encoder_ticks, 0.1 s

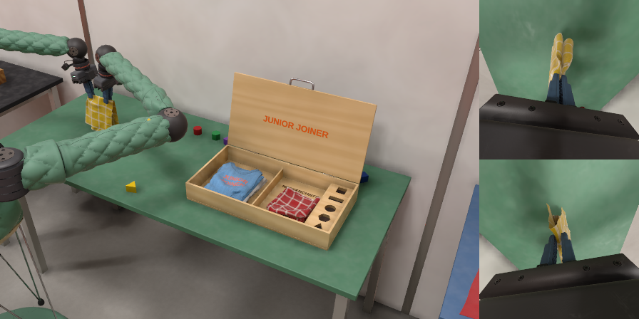R joints 87 26 -78 99 92 -91 -19, 764 49 213, -1 17 -98, -100 -4 0, 11. L joints 109 44 -106 106 107 -75 -29, 762 144 211, 0 -17 -99, 100 3 0, 3. Torso joints 601. Base. Camera -533 -1412 1172, 70 43 -56, 52 -85 0
3038,2343,1161,3176,3092,1009,1832,11,3288,2543,837,3256,3260,1200,1717,3,601,0,0,2048

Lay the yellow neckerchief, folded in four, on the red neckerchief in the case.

3023,2354,1175,3182,3095,1035,1825,9,3290,2543,839,3256,3262,1196,1718,4,600,0,0,2048
